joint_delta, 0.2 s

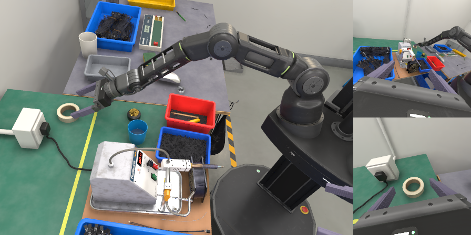R joints 48 56 -8 64 149 14 19, 591 -777 821, 65 -54 -53, -64 -77 0, 110. L joints -11 1 -22 132 61 58 52, 430 55 1083, 24 -89 -39, -96 -27 2, 110. Torso joints 562. Camera 897 -75 1618, -53 -39 -75, -71 69 15

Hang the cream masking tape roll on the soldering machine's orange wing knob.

R508519511471488489505500
